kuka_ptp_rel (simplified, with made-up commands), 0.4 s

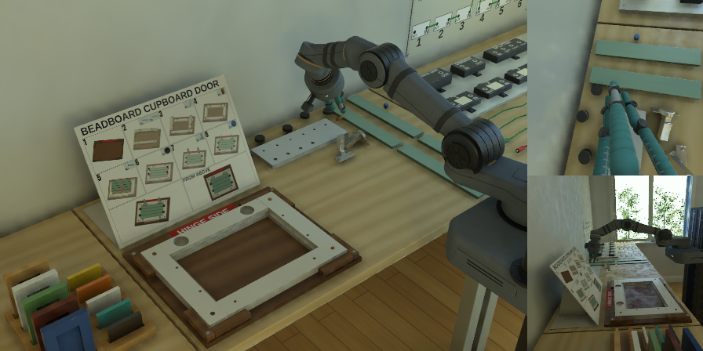R joints -15 12 64 50 -63 71 43, 778 -102 842, 23 -58 -78, -67 -68 31, 25. Torso joints 665. Base. Camera -551 1215 1906, 64 -50 -58, -62 -79 0

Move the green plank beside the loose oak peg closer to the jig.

PTP_REL {A1 6.30, A2 -1.58, A3 -5.79, A4 2.65, A5 12.98, A6 0.68, A7 -22.75}
GRIP(75.2)
